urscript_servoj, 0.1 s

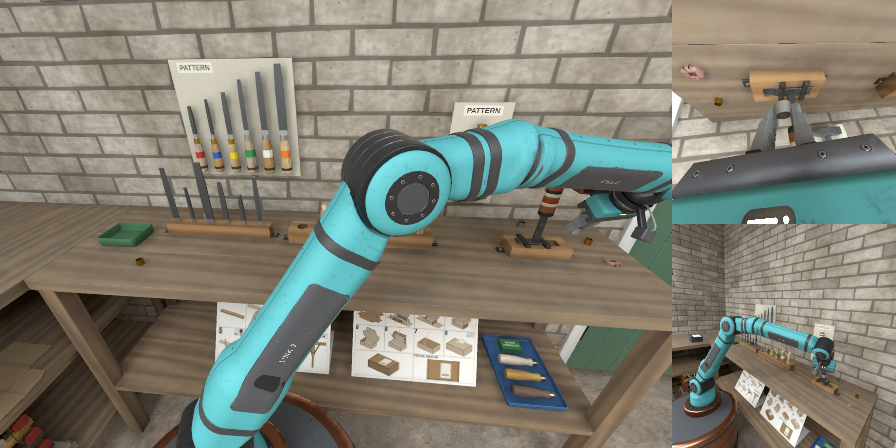R joints 94 28 70 35 80 -91, 126 -892 134, 56 -9 -83, 16 99 0, 22. Camera -296 -140 507, 83 -26 -49, -31 -95 -1
servoj([1.6383, 0.4936, 1.2300, 0.6078, 1.3931, -1.5863])
rq_move(204)

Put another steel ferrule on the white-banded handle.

servoj([1.6053, 0.4067, 1.2730, 0.6047, 1.4106, -1.5347])
rq_move(255)
